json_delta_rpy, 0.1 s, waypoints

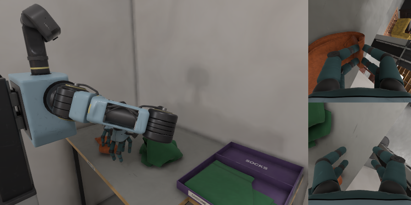R 289 -139 116, 0 0 -100, -91 -42 0, 59, tips 19 -38 131, 19 37 131, -19 37 131, -19 -37 131. L 334 91 55, -56 -35 -75, -64 -39 66, 3, tips 19 12 130, 19 -7 129, -19 -8 129, -19 11 130. Base. Camera -105 -785 574, 66 70 -27, 72 -69 -3

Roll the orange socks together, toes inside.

{"right": {"position": {"x": -0.2, "y": 0.4, "z": 0.0}, "rotation": {"roll": -0.4, "pitch": 0.2, "yaw": 0.8}, "thumb": {"thumb_x": 0.0, "thumb_y": 0.1, "thumb_z": 0.0}, "index": {"index_x": 0.0, "index_y": -0.6, "index_z": 0.0}, "middle": {"middle_x": 0.0, "middle_y": 0.1, "middle_z": 0.0}, "ring": {"ring_x": 0.0, "ring_y": 0.3, "ring_z": 0.0}}, "left": {"position": {"x": 7.1, "y": 4.2, "z": -4.8}, "rotation": {"roll": -1.5, "pitch": 2.1, "yaw": -0.1}, "grip": 0.00, "thumb": {"thumb_x": -0.4, "thumb_y": -11.4, "thumb_z": -5.3}, "index": {"index_x": 0.0, "index_y": 15.7, "index_z": -8.6}, "middle": {"middle_x": 0.0, "middle_y": 15.0, "middle_z": -7.6}, "ring": {"ring_x": 0.0, "ring_y": -18.0, "ring_z": -9.2}}, "base": {"forward": -0.1, "left": -0.3, "turn_left": 0.0}}
